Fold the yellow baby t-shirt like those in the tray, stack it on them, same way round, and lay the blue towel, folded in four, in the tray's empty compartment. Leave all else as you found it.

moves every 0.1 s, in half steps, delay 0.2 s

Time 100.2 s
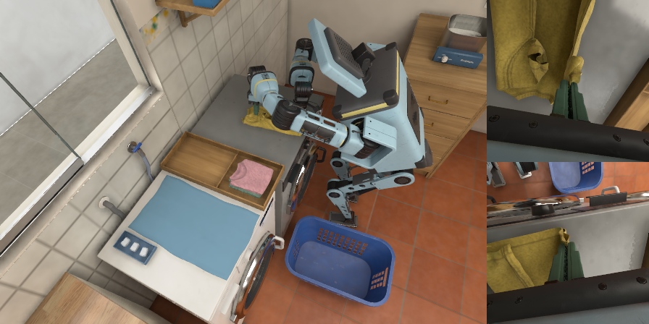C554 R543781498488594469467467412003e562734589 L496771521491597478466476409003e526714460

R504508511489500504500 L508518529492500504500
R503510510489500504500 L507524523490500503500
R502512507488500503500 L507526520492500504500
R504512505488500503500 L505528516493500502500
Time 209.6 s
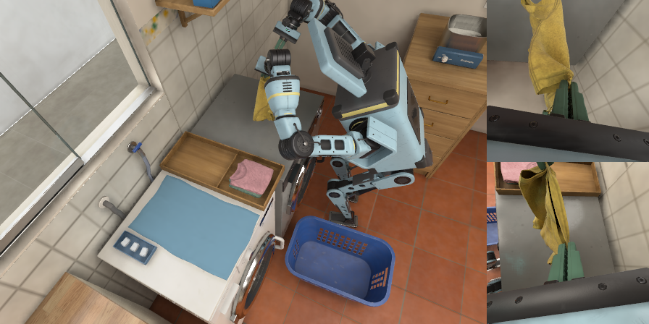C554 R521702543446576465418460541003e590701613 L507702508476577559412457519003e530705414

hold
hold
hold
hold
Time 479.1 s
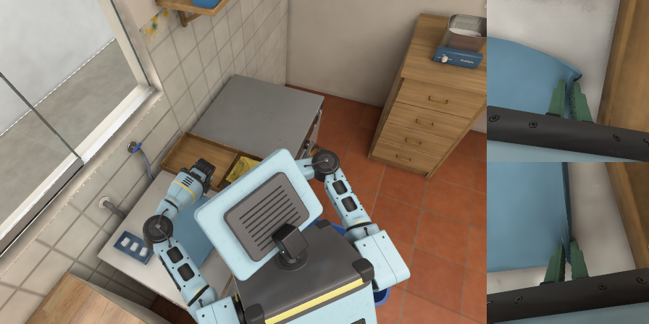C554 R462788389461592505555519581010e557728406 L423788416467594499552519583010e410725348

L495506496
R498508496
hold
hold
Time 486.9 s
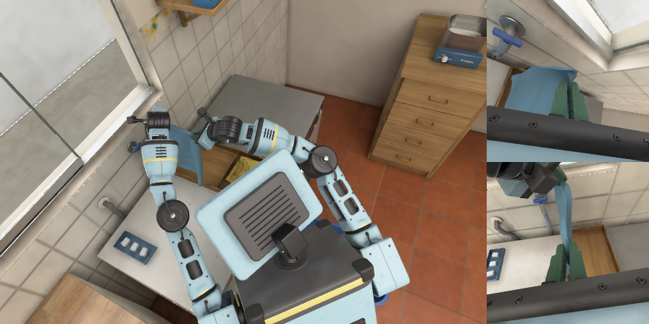C554 R438704434429557542544490589008e546701393 L396704455462565565534444576005e430701351

hold
hold
hold
hold
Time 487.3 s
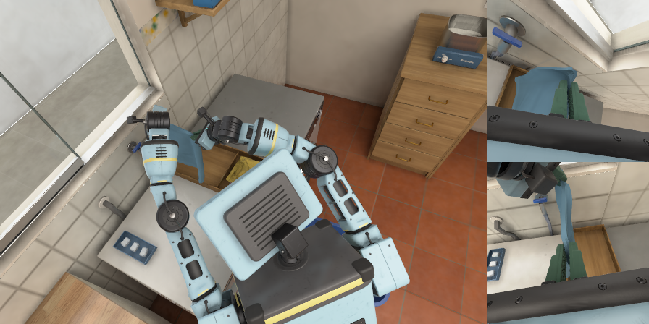C554 R438704434429557542544490589008e546701393 L396704455462565565534444576005e430701351

hold
hold
hold
hold
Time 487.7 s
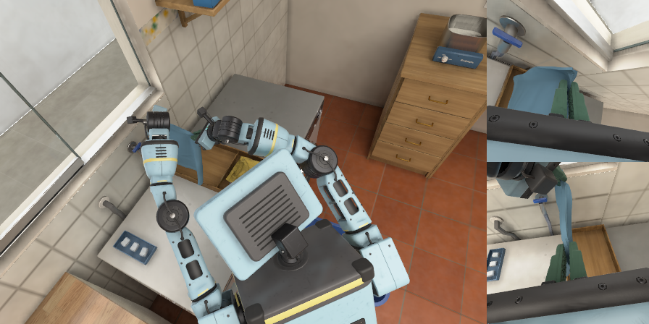C554 R438704434429557542544490589008e546701393 L396704455462565565534444576005e430701351

hold
hold
hold
hold
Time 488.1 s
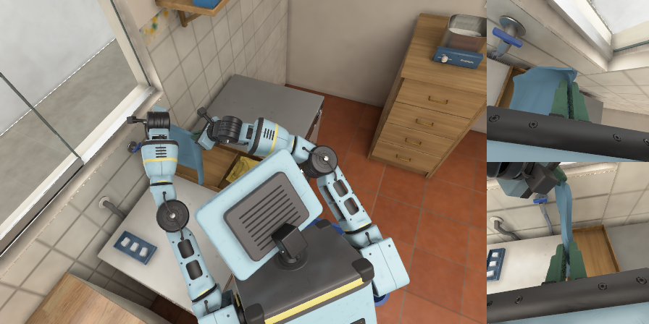C554 R438704434429557542544490589008e546701393 L396704455462565565534444576005e430701351

hold
hold
hold
hold
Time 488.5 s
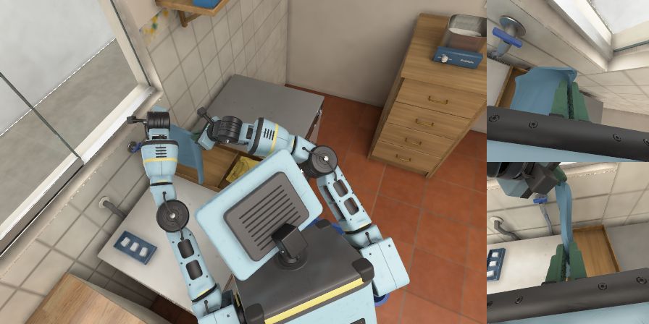C554 R438704434429557542544490589008e546701393 L396704455462565565534444576005e430701351

hold
hold
hold
hold
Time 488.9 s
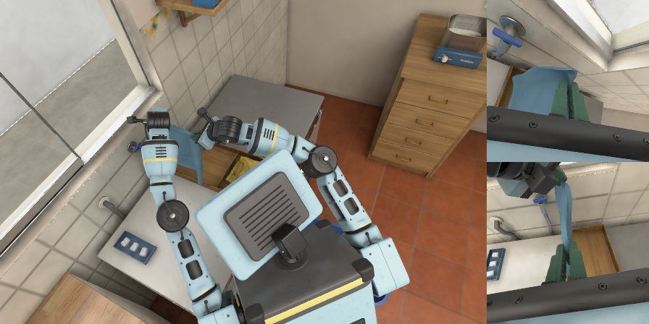C554 R438704434429557542544490589008e546701393 L396704455462565565534444576005e430701351

hold
hold
hold
hold
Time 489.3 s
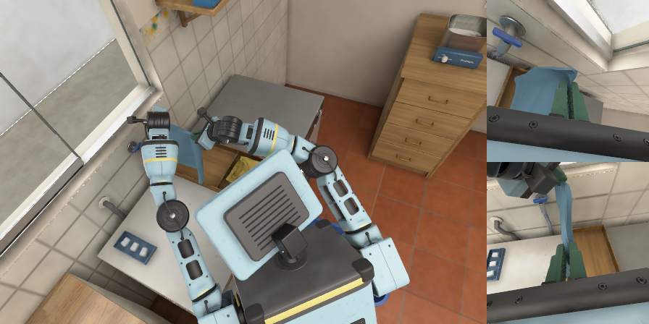C554 R438704434429557542544490589008e546701393 L396704455462565565534444576005e430701351

hold
hold
R501502498501500498500 L500502500
R502514501500500497500 L499514502500500500500
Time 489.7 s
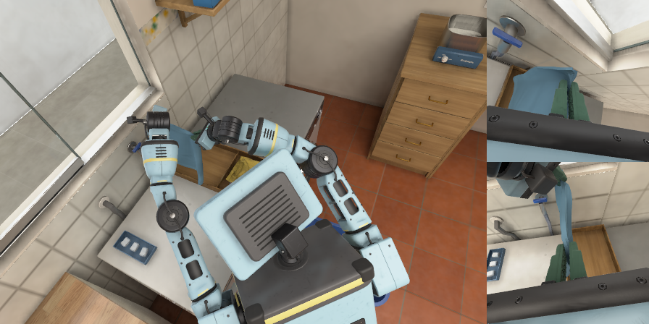C554 R438704434429557542544490589008e546701393 L396704455462565565534444576005e430701351

R502528501498500496500 L500530503498502499500
R504536505498500493500 L501538506497502498500
R504536505498500493500 L502536507
R505534506498500496500 L504532508
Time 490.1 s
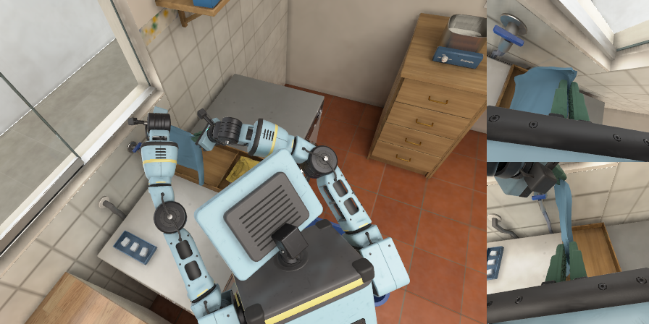C554 R438707434430558541544490589008e546702393 L396707455462566565535445576005e427703350

R507532508498500496500 L504532508
R507530510498502496500 L504532511503500500500
R506532512498502496500 L507532513506500499500
R507530513498500496500 L506532515507500498500
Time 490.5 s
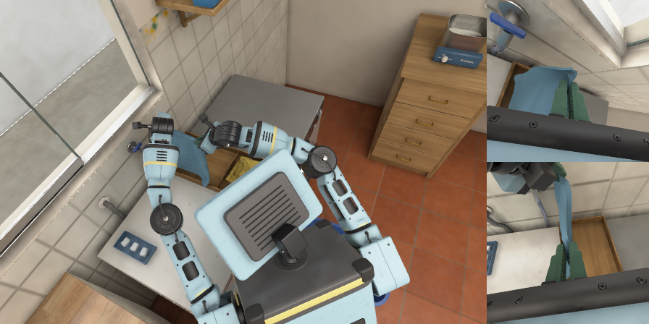C554 R439715436433562540544489589008e547706395 L397716457463567565534445576005e423706350

R509528514 L508530516505500496500
R509530517501500496500 L510528520505500496500
R511530521502500494500 L511530521507500498500
R512528524502500494500 L510530523510500497500
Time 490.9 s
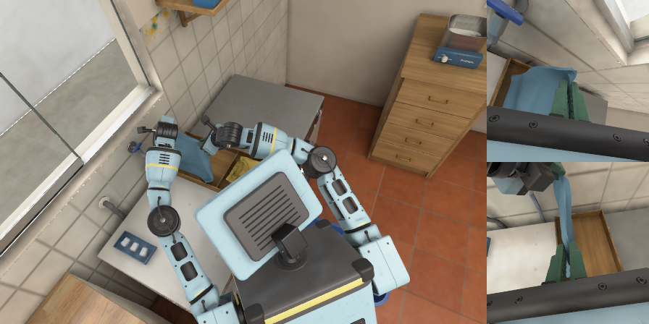C554 R441722439435564540544489589008e548709397 L399722460464565567533442574005e421710351

R512528524502500494500 L510528523508500496500
R513530523502500494500 L512528524508500496500e507514510
R513528523504502495500 L512528524510500497500e504512508
R511528521502502497500 L510530523508500496500
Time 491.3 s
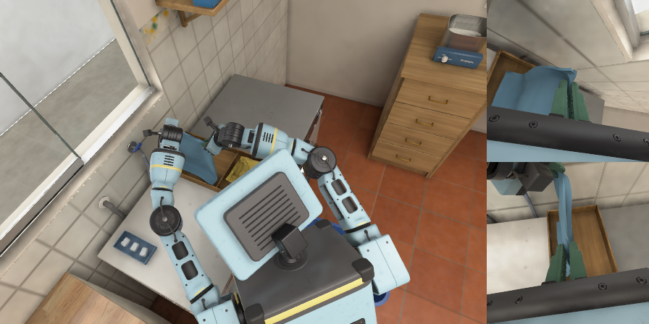C554 R443728443437566541544486589008e548711398 L401728465465563570532438571005e421713352

R511530521502500497500 L511530521507500498500
R513530523504500495500 L513530523508500499500
R513530523504500495500 L512530524508498499500
R511528521502500497500 L510530523508498499500
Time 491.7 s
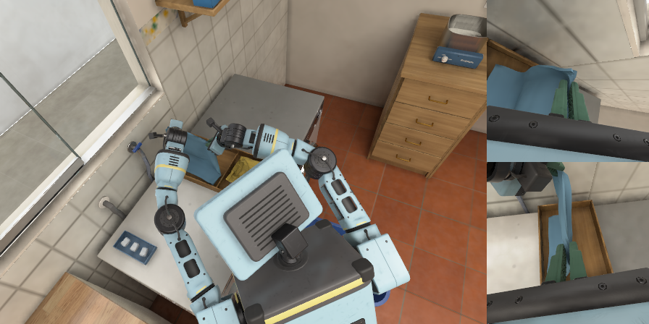C554 R446735449440568543544483588008e550715400 L404735470467559574530433567005e423718354

R510530523501500496500 L510530523508498499500
R511528521501500496500 L510530520508498499500
R509528517502500497500 L510526520508498499500
R509526517502500497500 L511526519507498498500
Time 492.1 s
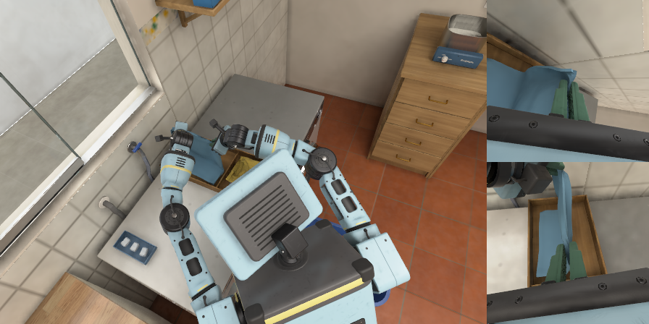C554 R448741453442569544543481588008e550717401 L406741475466555576529429564005e426721357

R508526516 L509526517506498499500
R508524516501502498500 L505526516506500499500
R508526516 L506524515506500499500
R507524513501500498500 L507524513506498499500
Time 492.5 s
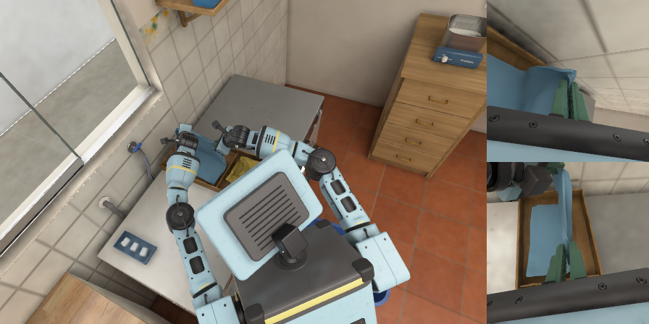C554 R450747457443569544543479588008e551720402 L408747479466552578527426561004e429726359

R507522510 L507522513506498499500
R505512506501500498500 L504512508
hold
hold
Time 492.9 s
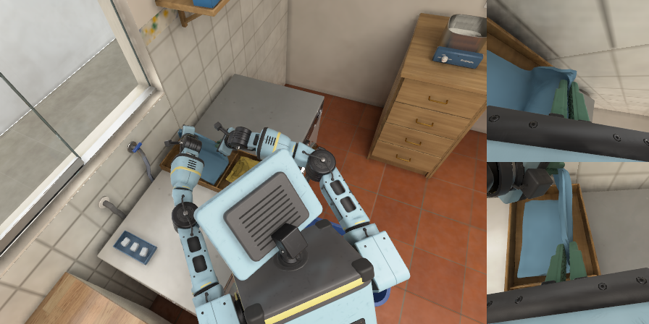C554 R452752460444570545543478587008e552723403 L410752482466549580527424559004e432730361

hold
hold
hold
R500500500
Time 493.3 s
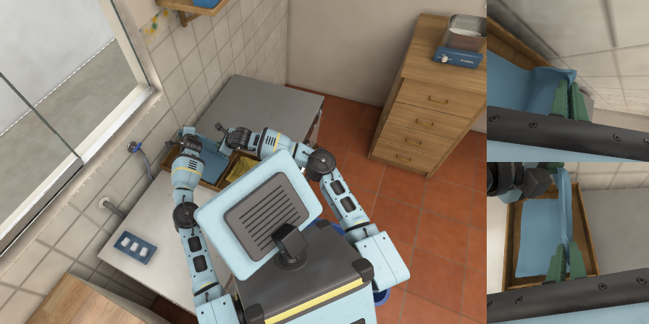C554 R452753460445570545543477587008e552723403 L410753482465549580526423559004e432730361

R500502500 L500502500500500500500
R498512499498502499500 L499512502500502500500
R498522499498502496500 L499522502497502500500
R496526499498502496500 L496526502497502500500
R497524498500502497500 L499524502497504500500
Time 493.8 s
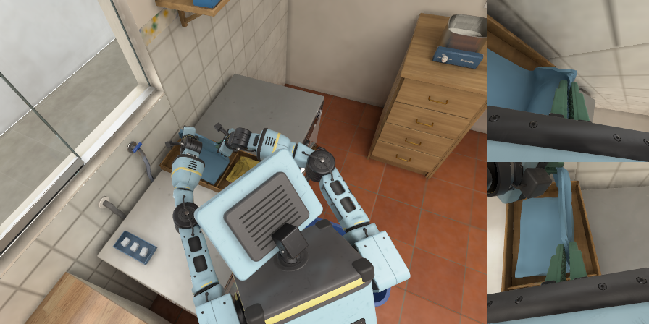C554 R452754460446571545544478587008e551724403 L410755482466550580527424559004e432731361

R496524495500502497500 L498526499494504501500
R494524491498504496500 L495524496493504500500
R493524487496504495500 L493524490490506500500
R489524481494502495500 L488524483487508500500
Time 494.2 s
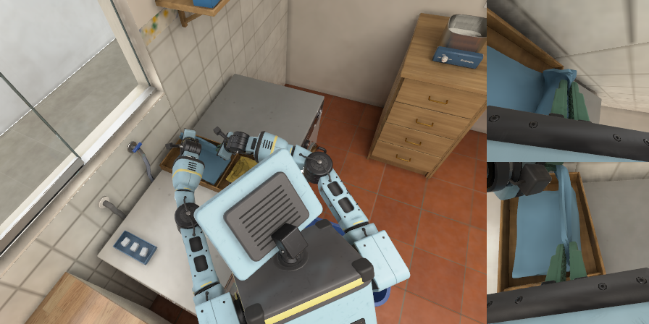C554 R451760460448572545545478587008e550726403 L409760482468553579529426561004e433733362

R485524476492502497500 L486524479486508499500
R485524473492502497500 L485524476483508499500
R487522475494502495500 L487524475483508499500
R487522475494502495500 L484522475484508501500
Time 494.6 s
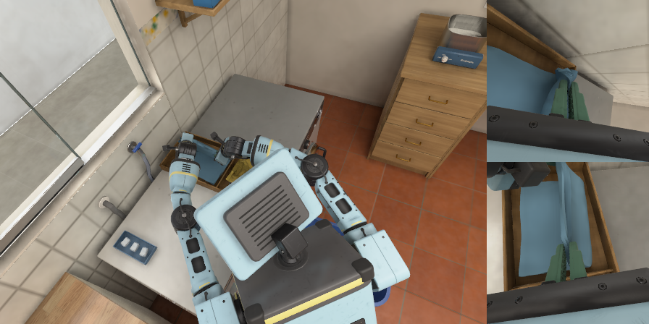C554 R448766455452577542546481587008e545728401 L406766478473562574533434567004e429735360

R485522476494502495500 L485522476486506499500
R487520477494502495500 L489522479486504499500
R489520479494502495500 L489522479484504501500
R489520479494502495500 L489520479486506502500
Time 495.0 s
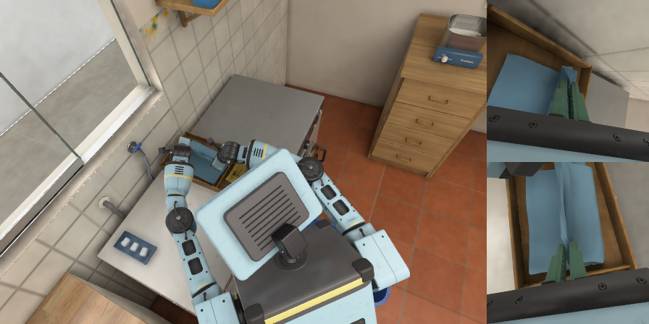C554 R445770450455580540546483587008e542729400 L404770473477569569535440572004e426735359

R487520477494502495500 L489520479487506500500
R489520479495502496500 L489520479486504499500
R489520479495502496500 L489520479486502499500
R492516481495502496500 L491516483487502500500
